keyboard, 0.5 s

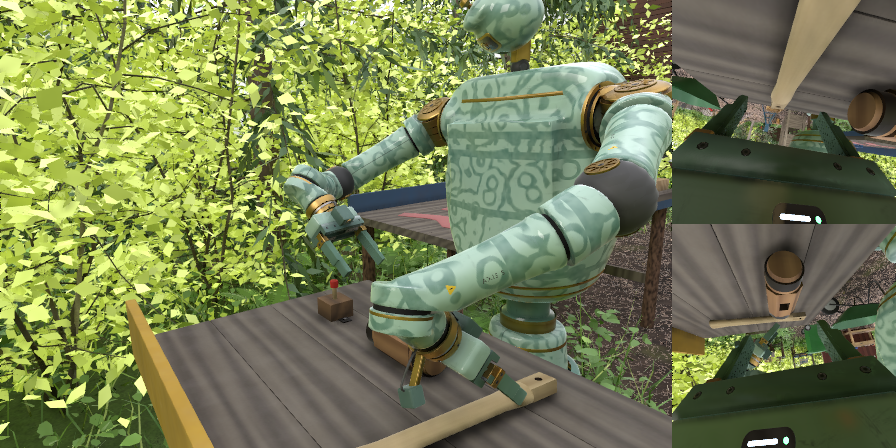R 39 267 850, 52 67 -52, 70 0 71, 88. L 202 366 599, 63 69 36, -49 -1 87, 96. Base. Camera 1234, -1 22 98, 100 4 0

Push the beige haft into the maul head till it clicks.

R> a1 r1 s1 L> r1 s2 e1
